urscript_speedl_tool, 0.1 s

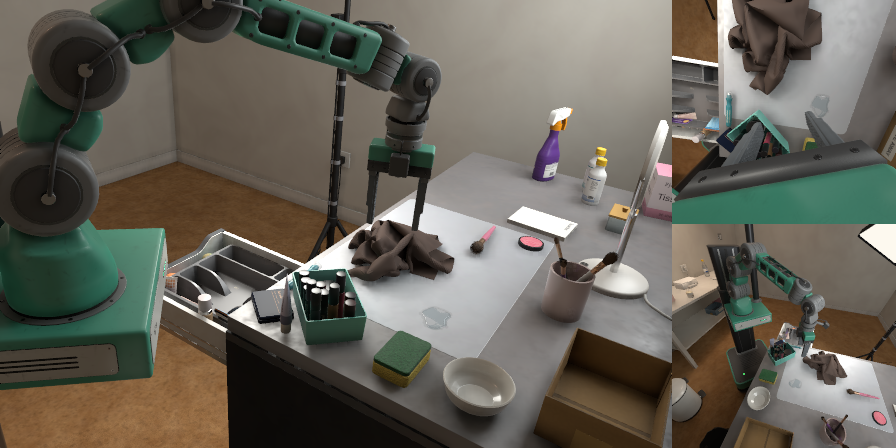R 136 446 915, -1 100 -1, 98 1 -20, 72. Camera 1358, 3 45 89, 100 -7 0

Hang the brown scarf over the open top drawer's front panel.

speedl(in_tool([0.104, -0.012, 0.038, 0.00, 0.00, -0.39]), a=5)
rq_move(88)
